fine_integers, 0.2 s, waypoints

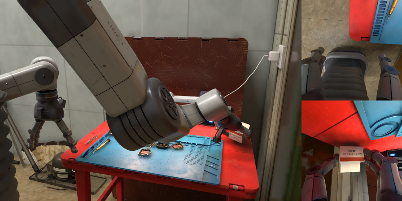R 712 -606 40, 67 -37 -64, 47 88 -1, 54, tips 0 -37 145, 12 35 147, -12 32 146. L 411 -51 60, -1 0 -100, 0 -100 0, 126, tips 0 75 145, 12 -74 147, -12 -74 147. Camera -197 -550 419, 92 27 -28, 28 -96 0
71178,-60603,4033,5500,22141,-2709,5353,0,-3693,14548,1151,3499,14680,-1151,3242,14634,41088,-5113,6001,-31379,6,91,12610,0,7515,14544,1151,-7409,14653,-1151,-7409,14653

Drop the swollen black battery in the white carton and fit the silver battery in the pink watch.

72740,-60759,3387,5492,22154,-2656,3865,0,-3247,14438,1152,3161,14654,-1151,3012,14592,41058,-5101,6023,-31378,3,95,12610,0,7516,14544,1151,-7410,14652,-1152,-7410,14652
